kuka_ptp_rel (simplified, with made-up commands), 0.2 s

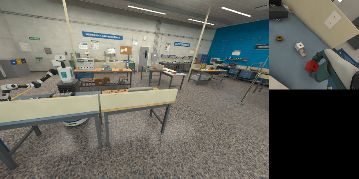R joints 47 37 62 41 -76 -23, 599 -515 57, 0 0 -100, 99 12 0, 26, tips 15 26 124, 24 67 125, 6 67 125, -10 41 57, -21 41 52. Torso joints 319. Base. Camera 2076 786 819, -87 28 -40, 28 96 6

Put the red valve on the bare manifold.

PTP_REL {A1 -1.82, A2 -4.64, A3 8.99, A4 -11.25, A5 -3.59, A6 15.44}
GRIP(11.5)
